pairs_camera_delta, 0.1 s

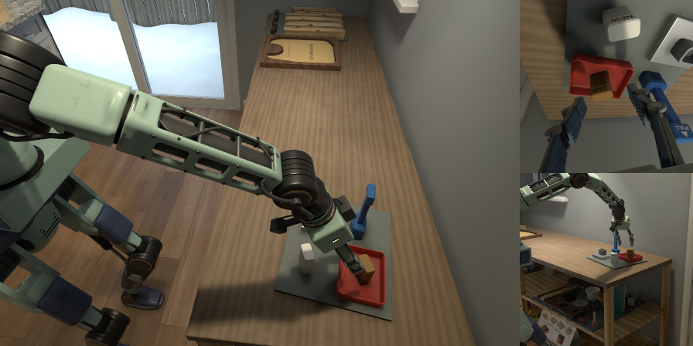R 183 160 649, 48 53 70, -24 -69 69, 68. Camera 707, -1 -70 -71

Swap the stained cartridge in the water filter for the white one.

position x=-50 y=-17 z=+0 rotation rx=-0.2 ry=-0.5 rz=+2.6
